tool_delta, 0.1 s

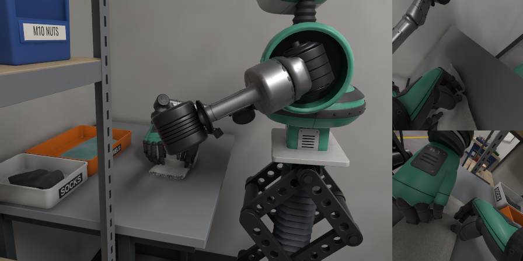R -101 450 1072, 13 99 -3, -21 0 -98, 4, tips 17 34 124, 21 54 125, 3 52 125, -13 48 121, -27 50 109. L -3 451 1062, -14 99 3, -21 0 -98, 3, tips 10 -36 124, 20 -55 125, 1 -53 126, -13 -48 122, -28 -49 109. Base. Camera 470, 2 29 96, 100 -5 0

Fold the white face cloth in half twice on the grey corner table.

R499499504500500500496t503537482i498478490m501490496r500499500l500499500 L500502504499500500497t509463481i500521491m503514494r500501500l500500500 B500500500
